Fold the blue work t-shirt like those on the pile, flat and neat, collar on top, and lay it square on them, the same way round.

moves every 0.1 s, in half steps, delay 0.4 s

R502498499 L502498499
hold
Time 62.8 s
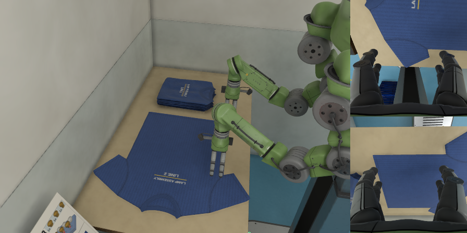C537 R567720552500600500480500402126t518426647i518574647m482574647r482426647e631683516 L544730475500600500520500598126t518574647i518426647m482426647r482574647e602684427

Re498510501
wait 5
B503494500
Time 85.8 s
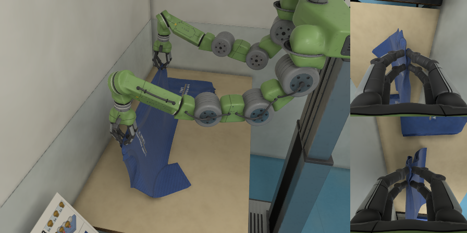C537 R480690614489599503597511480000t518497647i518513647m482509646r482492647e557647584 L449690467489599502402489519000t518501647i518485647m482488647r482505647e528655465

R478456505505500522500 L482456503502500521500
R478454505505500522500 L481456502502500521500
R477456503504500520500 L480456504504500520500
R476458504504500520500 L478456505504500520500
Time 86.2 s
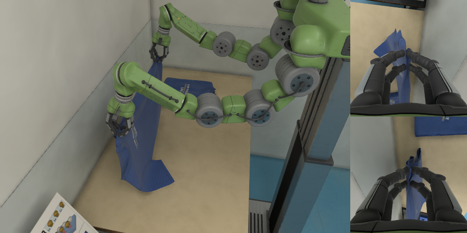C537 R475680615475597505595526481000t518497647i518513646m482509646r482492647e558647584 L444680468475597505405474519000t518501647i518485647m482489647r482505647e529655464

R474458505502500521500 L478460505504500520500
R474458505502500521500 L476460504504500520500i500539476
R472460505504500520500 L474460505504500520500
R470460506504500520500 L472460505504500520500
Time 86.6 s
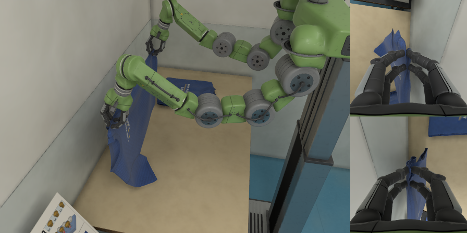C537 R469670616460591508590540482000t518496647i518512646m482509646r482492647e558647585 L439670469460591508410460518000t518501647i518485647m482489647r482505647e529655464

R470462506504500520500 L470462506504500520500
R469464504504500520500 L467462505504500520500
R467462505504500520500 L466462506504500520500
R467464505504500520500 L466464506504500520500
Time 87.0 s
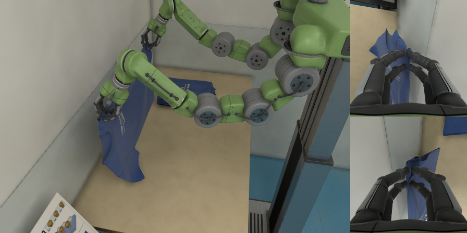C537 R462662618448584511583553484000t518496647i518512646m482509646r482492647e557647585 L432662471448585510417447517000t518501647i518485647m482489647r482505647e527655464

R470470506503500518500 L470468506503500518500
R476474504502500514500m500464476 L476472504502500514500
R482478503501500513500 L482482503503500512500
R488486503501500508500i500462476 L488486503502500510500
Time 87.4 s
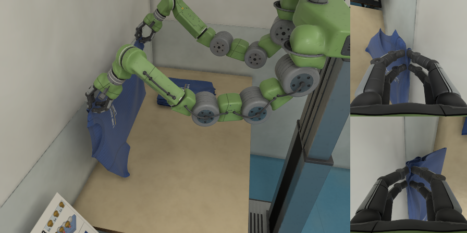C537 R453653619435575514573566486000t518496647i518512646m482509646r482492647e554646586 L423653473435575513427434515000t518501647i518486647m482489647r482505647e525653464

R496492502 L496490500
R502494499501500502500
hold
R504498498501500502500
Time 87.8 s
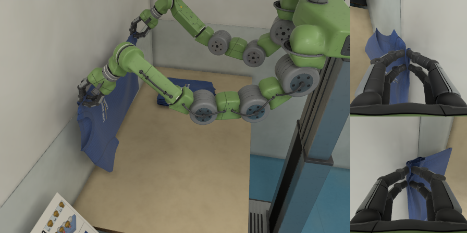C537 R447648620428568514567573487000t518496647i518512646m482509646r482492647e553646586 L417648474429569515433427514000t518501647i518486646m482489647r482505647e524652464

hold
hold
R504498500
hold
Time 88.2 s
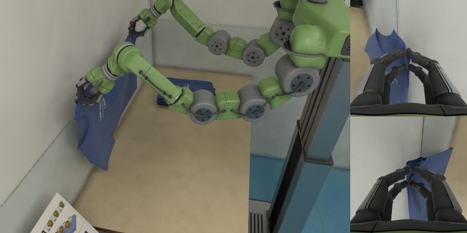C537 R446647621427567515566574487000t518496647i518512646m482509646r482492647e553646587 L416647474427567515434426514000t518501647i518486646m482489647r482505647e524652464

hold
hold
hold
hold
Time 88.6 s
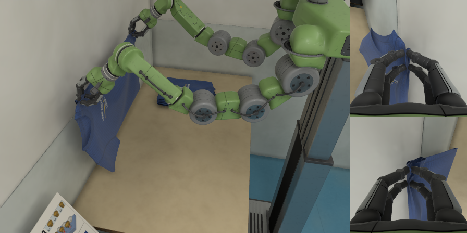C537 R446647621427567515566574487000t518496647i518512646m482509646r482492647e553646586 L416647474427567515434426514000t518501647i518486646m482489647r482506647e524652464

hold
R512502497499500498500 L511502500
R520506496 L521508498499500498500
R531512496498500496500 L530512494499500494500
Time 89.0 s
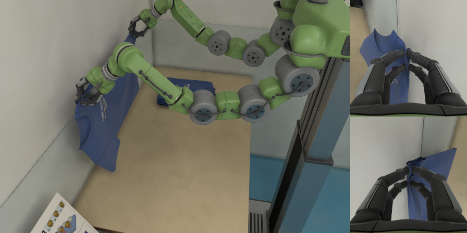C537 R446647621427567515566574487000t518496647i518512646m482509646r482492647e553646587 L416647474427567515434426514000t518501647i518486646m482489647r482506647e524652464

R539516494499500494500 L539514490499500494500
R546522491499500492500 L546520491499500492500
R553526491498500490500 L553526491498500490500
R553530491497500488500 L553530491497500488500
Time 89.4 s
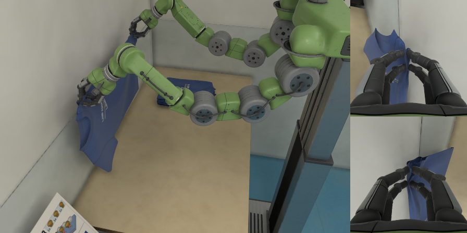C537 R448648620428568515567573487000t518496647i518512646m482509646r482492647e555648586 L419649474428568515433427514000t518501647i518486647m482489647r482505647e525654464

R551532491497500488500 L550532490497500488500
R551534491497500488500 L550534490497500488500
R549536492498500486500 L548534490497500488500
R549536492498500486500 L548536490498500486500
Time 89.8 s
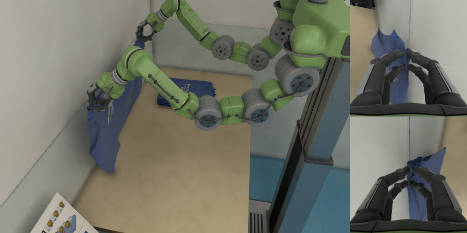C537 R457653618432572514571570486000t518496647i518512646m482509646r482492647e559652585 L427653472432572514429431514000t518501647i518486647m482489647r482505647e529658463

R546536491497500488500 L548536490498500486500
R546538491497500488500 L546536491498500486500
R547538493498500486500 L546538491497500488500
R547538493498500486500 L546540491497500488500
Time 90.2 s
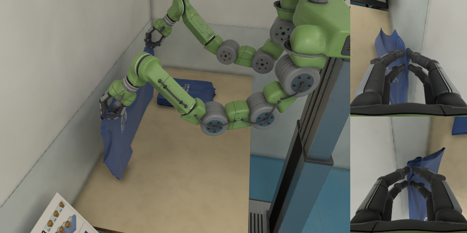C537 R468661616439578513577563485000t518496647i518512646m482509646r482492647e564657583 L438661470438578512424437516000t518501647i518485647m482489647r482505647e534664463

R546538491497500488500 L546538491496500486500
R546538491497500488500 L546538491498500486500
R546540491497500488500 L546538491499500487500
R544540492497500488500 L546540491498500490500
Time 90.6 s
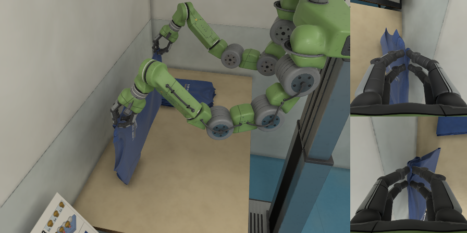C537 R479671614447584511583554484000t518496647i518512646m482509646r482492647e571662581 L449671467447584510418446517000t518501647i518485647m482489647r482505647e541670462

R545540494497500488500 L544540492497500488500
R545540494499500487500 L544538490497500488500
R544540492499500487500 L544540490499500487500
R544538490497500488500 L544540492499500487500
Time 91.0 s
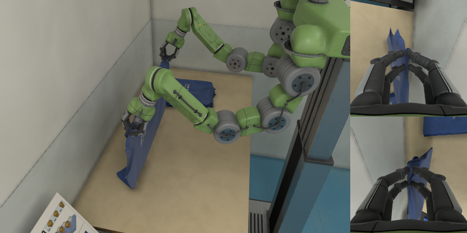C537 R489680612455589509587546483000t518496647i518512646m482509646r482492647e577666579 L459680465455589509413454518000t518501647i518485647m482489647r482505646e548674462

R544540492497500488500 L544540492497500488500
R544540492498500490500 L544540490498500490500
R543540493498500490500 L542540491498500490500
R539538494498500490500 L538536492498500490500
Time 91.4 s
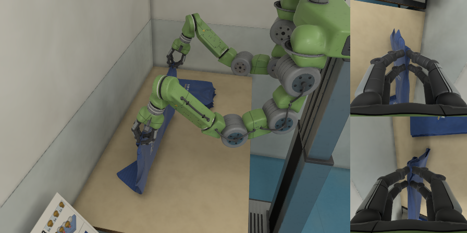C537 R497688611462592508590539483000t518496647i518512646m482509646r482492647e582669577 L467688463462592508410461518000t518501647i518485647m482489647r482505646e553677461

R533532495498500490500e517502493 L533530495498500490500
R524524496499500492500e513498494 L524524496e511512500
R516516497 L518516497500500496500e504512500
R510508498499500498500 L510508498
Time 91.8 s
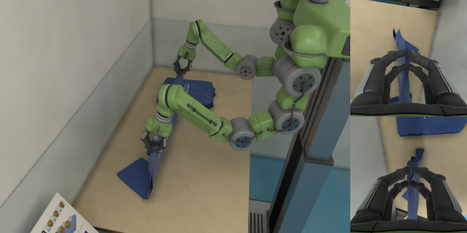C537 R508698609470595506593531482000t518497647i518512646m482509646r482492647e589673574 L478698461470595506407469519000t518501647i518485647m482489647r482505646e562681461

L504500498499500498500
hold
hold
hold
